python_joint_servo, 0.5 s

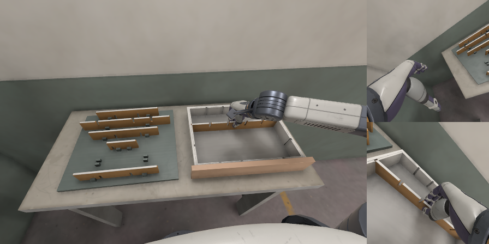R joints 74 75 -90 126 43 -60 63, 489 -299 871, 2 -2 -100, 100 2 2, 6, tips 15 35 124, 21 57 126, 4 55 125, -12 53 121, -28 53 109. L joints -42 79 87 112 91 -98 12, 370 504 1149, 0 0 -100, -100 0 0, 96, tips 15 12 123, 21 -106 124, 4 -106 125, -13 -107 122, -28 -104 102. Torso joints 651. Base. Head -11 50. Camera 126 -15 1359, 64 -13 -76, -19 -98 0
right.servo_j([1.292, 1.309, -1.566, 2.202, 0.752, -1.049, 1.097])
right.gripper.move(0.006)
right.move_thumb(0.015, 0.035, 0.124)
right.move_index(0.021, 0.057, 0.126)
right.move_middle(0.004, 0.055, 0.125)
right.move_ring(-0.012, 0.053, 0.121)
right.move_little(-0.028, 0.053, 0.109)
left.servo_j([-0.733, 1.385, 1.519, 1.957, 1.590, -1.710, 0.202])
left.gripper.move(0.096)
left.move_thumb(0.015, 0.012, 0.123)
left.move_index(0.021, -0.106, 0.124)
left.move_middle(0.004, -0.106, 0.125)
left.move_ring(-0.013, -0.107, 0.122)
left.move_little(-0.028, -0.104, 0.102)
torso.move(0.651)
base.move(0.000, 0.000, 0.000)
head.move(-0.196, 0.867)

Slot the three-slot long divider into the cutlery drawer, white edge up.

right.servo_j([1.445, 1.262, -1.516, 2.238, 0.917, -1.202, 1.068])
right.gripper.move(0.032)
right.move_thumb(0.015, 0.023, 0.124)
right.move_index(0.021, 0.070, 0.126)
right.move_middle(0.004, 0.070, 0.126)
right.move_ring(-0.012, 0.071, 0.122)
right.move_little(-0.028, 0.072, 0.109)
left.servo_j([-0.735, 1.385, 1.516, 1.955, 1.589, -1.706, 0.200])
head.move(-0.193, 0.866)
